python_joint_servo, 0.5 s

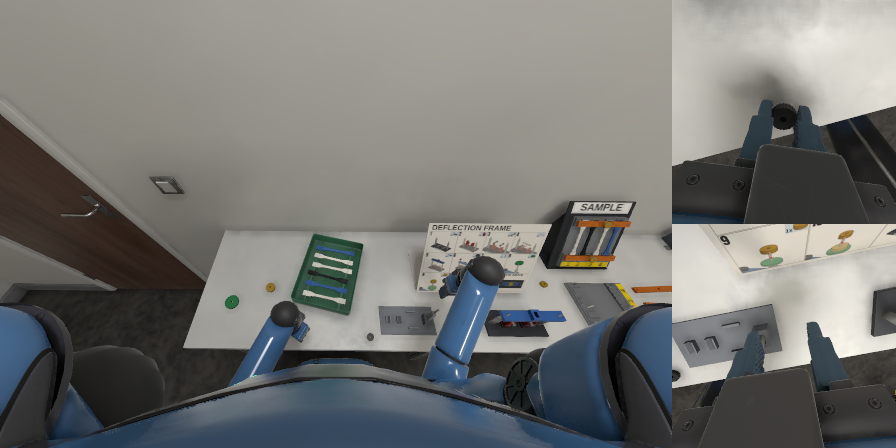R joints 30 -7 122 0 -109 -30, 357 -378 157, 9 -6 -99, -1 -100 6, 45. L joints -24 -25 114 0 -90 -7, 262 135 36, 0 0 -100, -51 -86 1, 24. Torso joints 830. Base. Head 0 54. Camera 104 0 896, 59 0 -81, 0 -100 0
right.servo_j([0.528, -0.121, 2.125, -0.003, -1.894, -0.522])
right.gripper.move(0.045)
left.servo_j([-0.410, -0.432, 1.995, 0.005, -1.564, -0.128])
left.gripper.move(0.024)
torso.move(0.830)
base.move(0.000, 0.000, 0.000)
head.move(0.001, 0.942)

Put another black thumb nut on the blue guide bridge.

right.servo_j([0.177, -0.330, 2.301, 0.002, -1.868, -0.166])
left.gripper.move(0.000)
